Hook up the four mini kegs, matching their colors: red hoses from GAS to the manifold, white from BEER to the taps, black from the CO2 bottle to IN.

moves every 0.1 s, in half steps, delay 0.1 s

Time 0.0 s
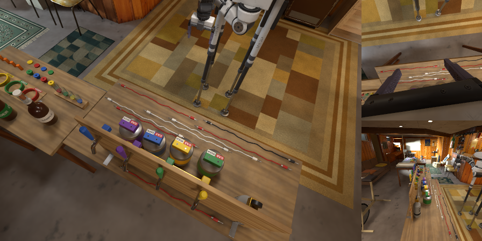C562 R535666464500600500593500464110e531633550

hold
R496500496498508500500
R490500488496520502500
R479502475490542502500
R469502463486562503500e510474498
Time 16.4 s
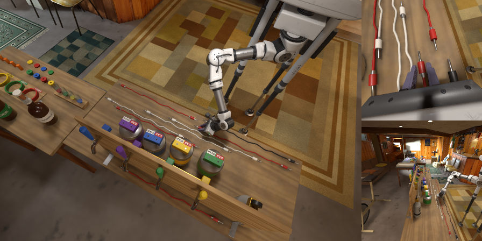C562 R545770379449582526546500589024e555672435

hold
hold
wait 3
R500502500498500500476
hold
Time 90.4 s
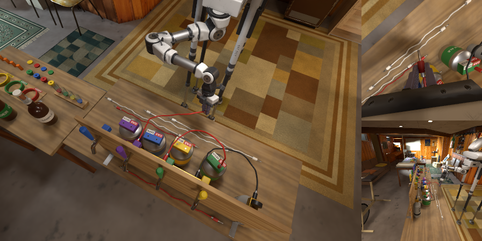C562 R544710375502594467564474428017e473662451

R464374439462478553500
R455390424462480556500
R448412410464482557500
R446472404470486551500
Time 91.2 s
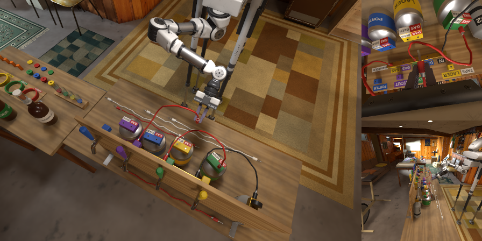C562 R527688345463559429589500453017e479641443

R467576437
R463550430
R463534434
R474522451
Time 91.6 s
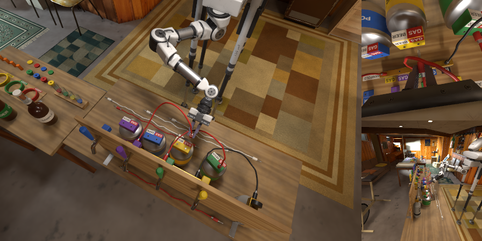C562 R521703332462558428589501454017e481650438

R483514469
R493506486
hold
R500502500
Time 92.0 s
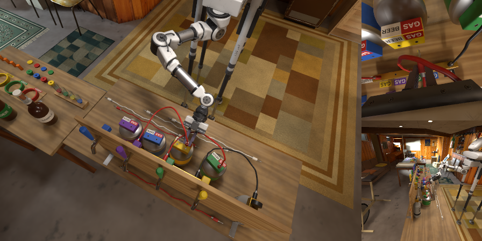C562 R517705325463559428589500454017e482653435

hold
hold
hold
R500520500498500500500
R500536502496500502500
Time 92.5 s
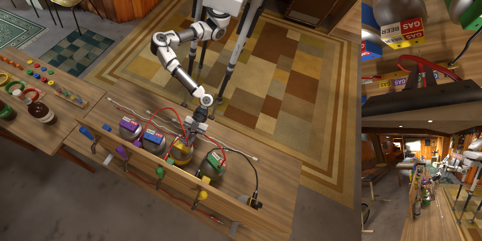C562 R517706325463558428589500454017e482653435

R500542502496500502500
R500530500
R500528500
R502530500
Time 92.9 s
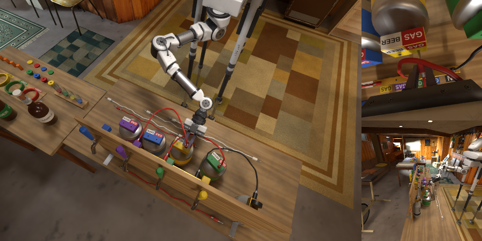C562 R516713325462556426589500454017e482658434

R502534502
R502534502504500496500
R502544500
R502548500510500494500
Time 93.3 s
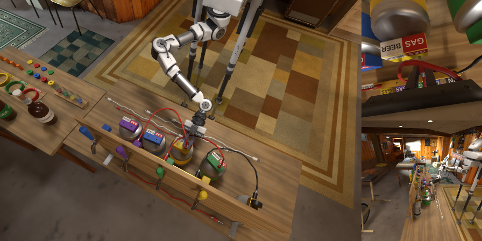C562 R516716325461555426589500454017e482660434

R502550500512500494500
R500554500
R500556500
hold
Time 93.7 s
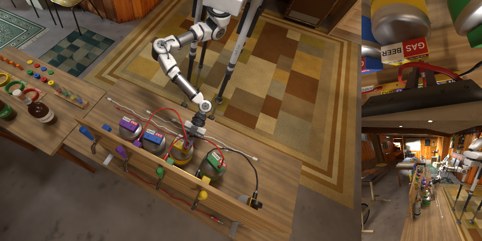C562 R516718325461556426588500453017e482661433

hold
R502538498512500494500
hold
hold
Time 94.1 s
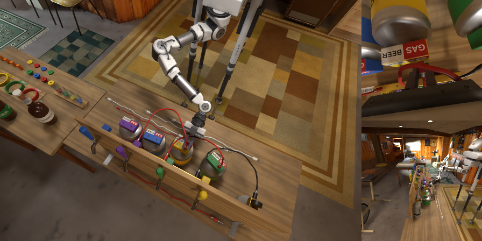C562 R516719325461556427588500453017e482662433

hold
R500540498
R500538498510498494500
R502518498506498496500e498506502
R502498500502500498500e496500506
R502494500
R502494500502500500512
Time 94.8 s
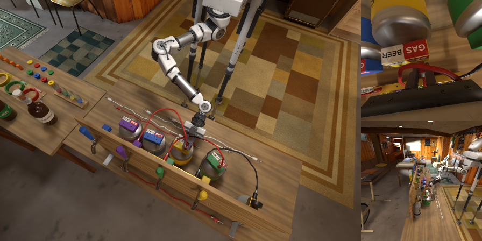C562 R516719325462556427589500454017e482662434

hold
hold
hold
hold
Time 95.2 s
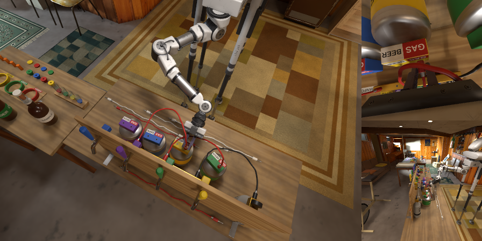C562 R517718325462556427589500454029e482661434

hold
R500498502500500500500
R507488514494500502500
R515474529488500506500
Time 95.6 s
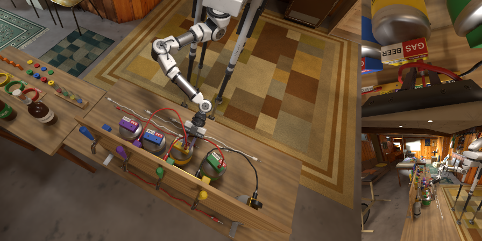C562 R517717326462556426589500454029e482661434

R522448545480500509500
R528422553475500513500
R528398551469500515500
R526384545467500517500e506416508
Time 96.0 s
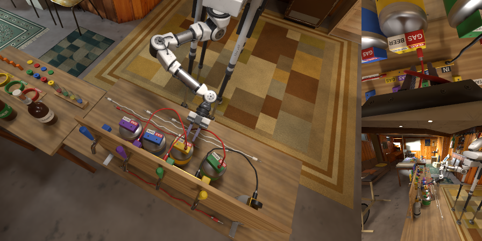C562 R522706334459543420589500454029e480658438

R528384553469502515500e514390507
R537394572478502511500
R532418589484504491500
R518442597489510470500
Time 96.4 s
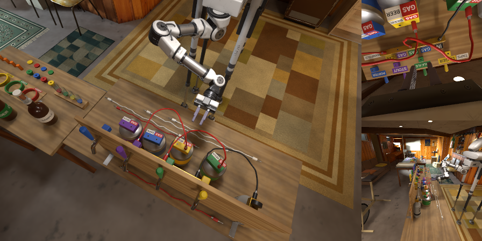C562 R529683349456524414588496453029e480640442

R489470584490516446500
R465490563489522431500
R448504546487528423500
R444508542487530421500
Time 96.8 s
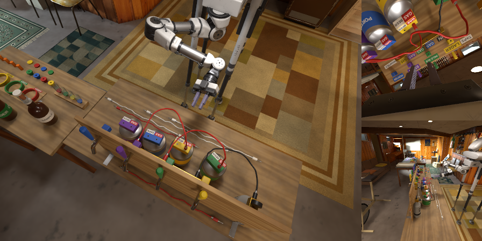C562 R525679362456534417575463445029e474645453

R446508540489532423500e471600577
R446506540489536425500e479596571
R446508540491540428500e490590560
R444508542491544430500
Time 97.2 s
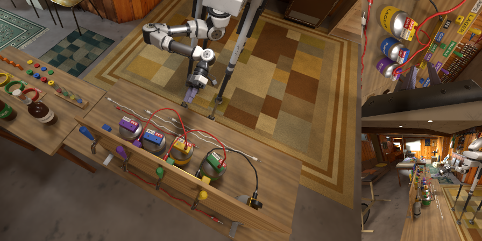C562 R513680372461552424525427437029e467668472

R446506542493546430500
R446506542493548432500
R448508542493550436500
R448508542495554438500e507540530
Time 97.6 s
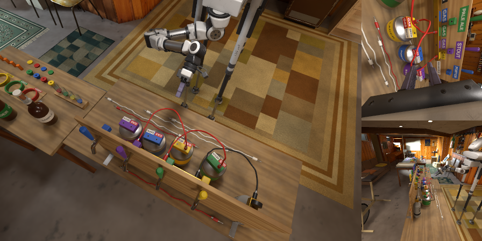C562 R504681379465565432474424440029e468679478

R448506542496556440500e501502536
R448504542498558442500e492474552
R446504544498560444500e494460554
R448504544500564446500e494466552
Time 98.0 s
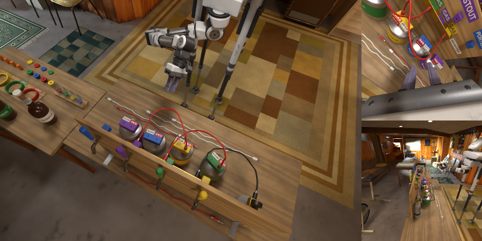C562 R494682387470577444426444462029e468681486

R448504542500566448500e496462550
R448504542502568450500e498456546
R444510542504570456500e500452544
R442516544506572460500e503470534
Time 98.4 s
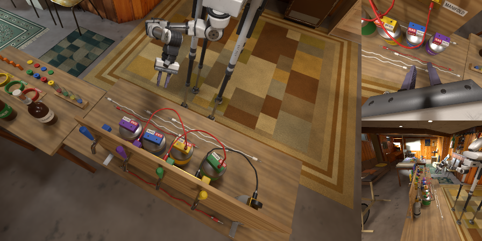C562 R482683397478588458403479508029e468671498

R438528542505574466500e505462536
R432540539507574472500e505470532
R426550539507576482500e503486522
R422562539506578488500e503498514
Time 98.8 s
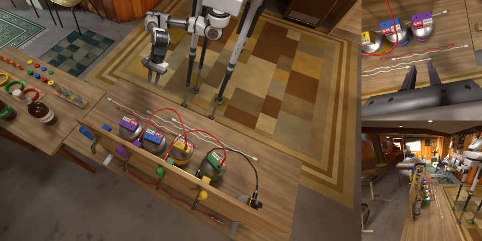C562 R469690405478594474417496556029e468666505

R416576537506580496500e503486516
R413580534506578502500e502484508
R413592534504578508500e500512500
R409596532502578512500
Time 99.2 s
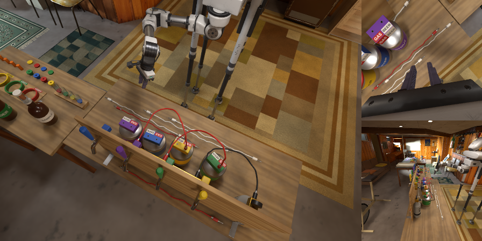C562 R454704411471595490452495588029e469665506

R409592530499576518500
R411592532499574522500
R411596526497572526500
R413602519495568528500
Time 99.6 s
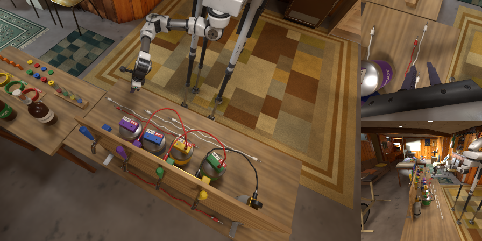C562 R435723418459591508504493600029e469672504

R426608497495558526500
R441608478497544522500
R460600460499528516500
R474584457502514510500
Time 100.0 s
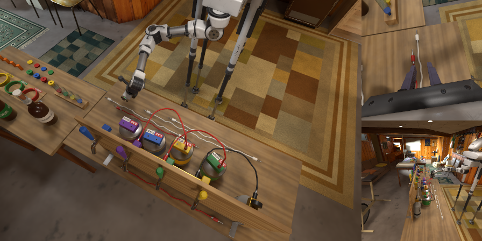C562 R420744417451584523542499591029e469682493

R487560463502506506500
R493538476
R497518486500500502500
hold
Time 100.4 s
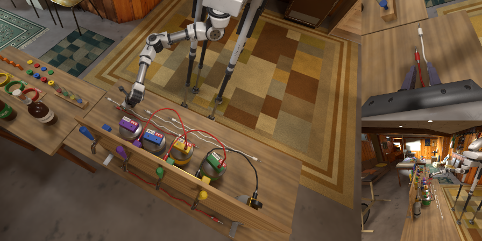C562 R417755411449582527546500589029e470688481

hold
hold
hold
R488510502
R474522503500502500497
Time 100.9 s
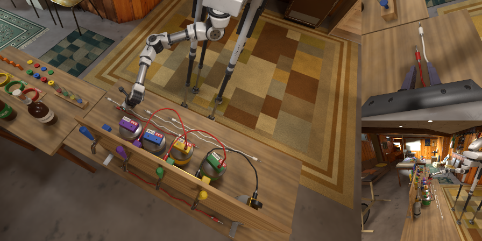C562 R417755410449582527546500589029e470689480

R460536506
R452542506
R456542506498500500500
R470540505
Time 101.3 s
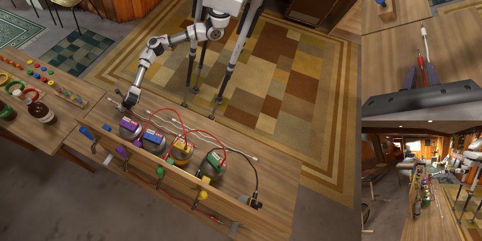C562 R408763412449582527547500588026e472692476

R482536505
R490532504
R494524504
R496516502
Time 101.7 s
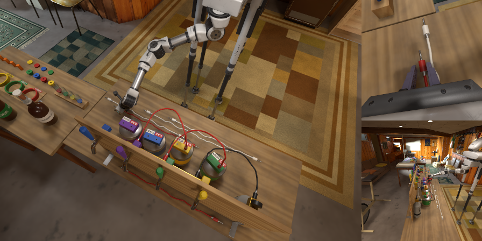C562 R405769412450582527547500588026e473694475

R498508502
R498508502500500500475
hold
hold
hold
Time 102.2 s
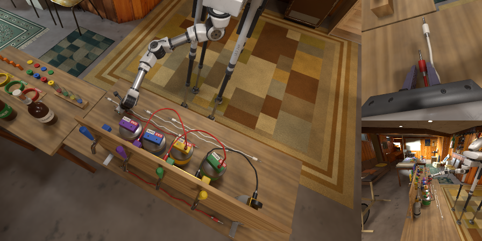C562 R405770412449582526547501588025e473695474

hold
hold
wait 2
R500484502
R504456500500500498500
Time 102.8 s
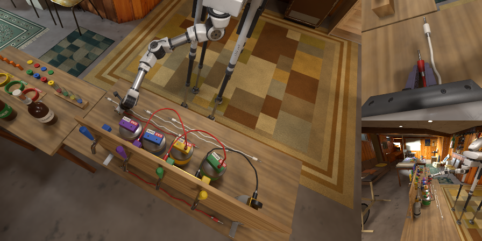C562 R405770412449582526547501588016e473694474

R518418501498494498500
R540396508498486494500
R565396517498478490500
R583404521500470488500
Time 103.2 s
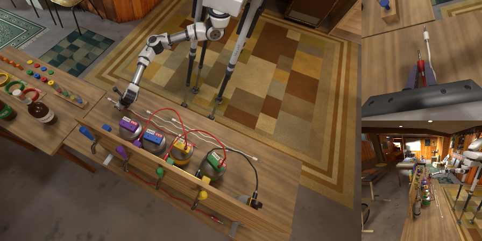C562 R409757413449583523543501590016e470689482

R593412524500466488500
R597412524500466488500
R597412518498466488500
R600412510498464488500
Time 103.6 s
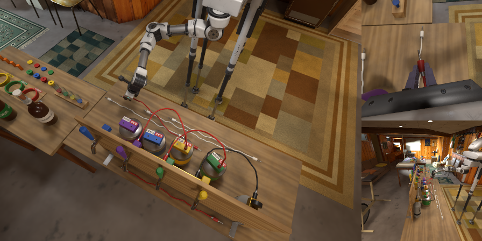C562 R429736418452587511519499598016e469678503

R598412498498462490500
R599412488500462492500
R597410472498462494500
R596412460498462494500
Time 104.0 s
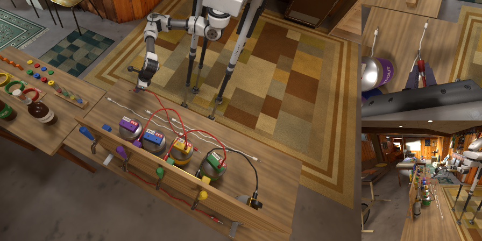C562 R446721418455589499497499600016e470672508

R594416446498462494500
R591418438498462496500
R589420432496462498500
R585420429494462500500e494434442
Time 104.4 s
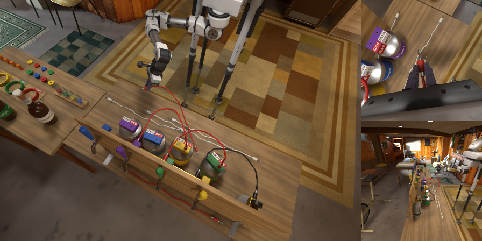C562 R465704408460591487471500596016e468665503

R579426419494462502500e495434436
R572432407494460502500
R556444390494460504500
R539460379494460506500
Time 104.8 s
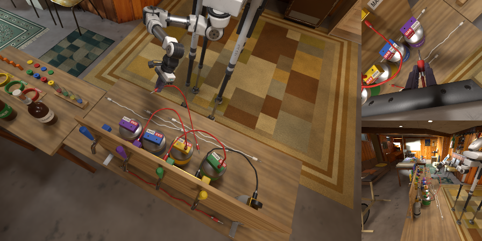C562 R482688390465589472444503583016e467652485

R521472371494460508500
R507486366494462508500
R496494364492464510500
R491502366492466510500
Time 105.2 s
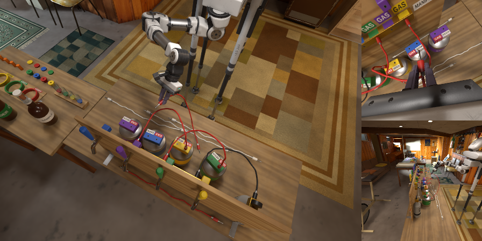C562 R486683364470587460424503565016e469650466

R487518373492470510500
R487538387494474510500
R481566413494484508500
R483584437496492504500
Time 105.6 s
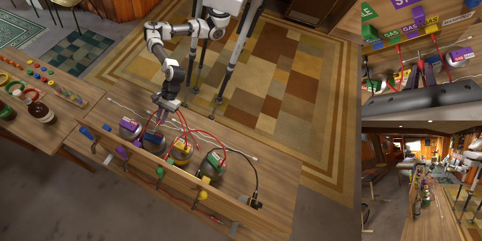C562 R485685342473583451413501550016e472653455

R482588459
R485580473
R489560484500500500500
R492538490
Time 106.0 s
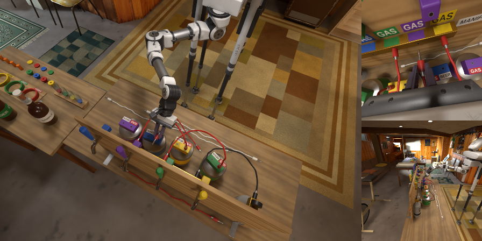C562 R482701332474582449411501546016e474661449

R496516496
hold
hold
hold
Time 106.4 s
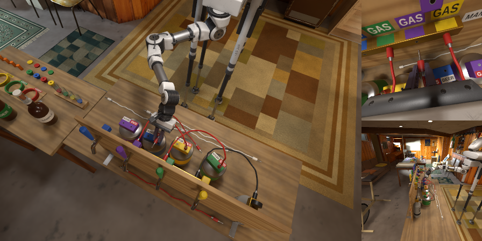C562 R481706330474582449411501546016e474664448

hold
R491502484500498502500
R483504469
R483504465
R487502473
